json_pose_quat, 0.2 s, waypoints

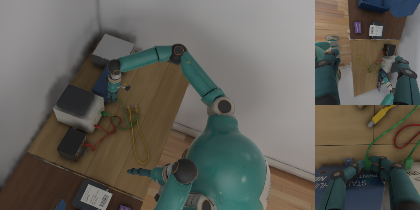R 608 -222 867, 0 7 -100, -3 100 7, 12, tips 0 -15 145, 12 14 145, -12 14 146. L 276 227 1186, 38 0 -92, 92 0 38, 126, tips 0 75 145, 12 -74 147, -12 -74 147. Base. Camera 253 541 2221, 8 -51 -86, -94 -33 11
{"right": {"position": [0.608, -0.222, 0.867], "rotation": [0.001, -0.015, 0.999, 0.036], "gripper": 0.012, "thumb": [0.000, -0.015, 0.145], "index": [0.012, 0.014, 0.145], "middle": [-0.012, 0.014, 0.146]}, "left": {"position": [0.276, 0.227, 1.186], "rotation": [0.139, 0.695, 0.692, 0.138], "gripper": 0.126, "thumb": [0.000, 0.075, 0.145], "index": [0.012, -0.074, 0.147], "middle": [-0.012, -0.074, 0.147]}, "base": [0.000, 0.000, 0.000]}

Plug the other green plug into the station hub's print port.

{"right": {"position": [0.620, -0.222, 0.867], "rotation": [0.005, -0.014, 0.999, 0.036], "gripper": 0.000, "thumb": [0.000, 0.005, 0.136], "index": [0.012, -0.003, 0.138], "middle": [-0.012, -0.002, 0.139]}, "left": {"position": [0.278, 0.228, 1.185], "rotation": [0.139, 0.695, 0.692, 0.137]}}
